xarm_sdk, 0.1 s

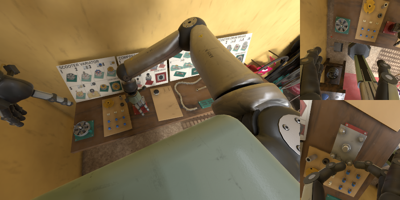R 498 -79 131, 12 -7 -99, -93 -37 -9, 16, tips 0 -18 129, 23 101 130, 0 16 130, -23 103 129. L 415 251 421, 0 0 -100, 0 -100 0, 126, tips 0 76 145, 23 -74 147, 0 -74 147, -23 -74 147. Base. Head -23 57. Camera 120 -26 740, 50 -21 -84, -39 -92 0
right.set_servo_cartesian([498.0, -79.5, 130.5, -175.0, -6.0, -68.8])
right.set_gripper_position(106)
right.move_thumb(0.0, -17.7, 129.0)
right.move_index(23.0, 101.3, 130.4)
right.move_middle(0.0, 15.8, 130.5)
right.move_ring(-23.0, 102.8, 129.1)
left.set_servo_cartesian([414.7, 250.6, 421.4, 179.9, 0.2, 0.0])
left.set_gripper_position(850)
left.move_thumb(0.0, 75.7, 144.9)
left.move_index(23.0, -74.0, 146.6)
left.move_middle(0.0, -74.0, 146.6)
left.move_ring(-23.0, -74.0, 146.6)
base.move(0.0, 0.0, 0.0)
head.move(-22.9, 56.9)

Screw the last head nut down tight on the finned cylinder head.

right.set_servo_cartesian([498.4, -80.5, 130.7, -178.3, -7.4, -40.9])
right.set_gripper_position(105)
right.move_thumb(0.0, -17.6, 129.1)
right.move_index(23.0, 102.5, 129.0)
right.move_middle(0.0, 16.1, 130.4)
right.move_ring(-23.0, 102.6, 129.4)
left.set_servo_cartesian([414.9, 250.7, 421.3, 179.9, 0.3, 0.0])
base.move(0.0, -0.1, 0.0)
